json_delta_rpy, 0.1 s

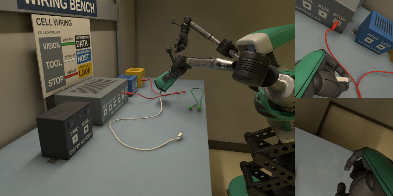R 642 -449 219, 32 67 -67, -1 -71 -71, 16, tips 17 25 107, 17 69 108, 7 44 74, -10 40 66, -21 39 59. L 653 43 82, 15 -81 -56, -78 -44 44, 0, tips 10 -39 124, 16 -57 126, 6 -46 62, -10 -44 56, -22 -42 51. Base. Camera 471 1158 370, 22 -93 -30, -97 -23 0

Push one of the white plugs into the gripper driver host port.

{"right": {"grip": 0.18}, "left": {"position": {"x": -4.5, "y": 2.0, "z": -7.0}, "rotation": {"roll": 3.9, "pitch": -4.8, "yaw": -3.0}}}
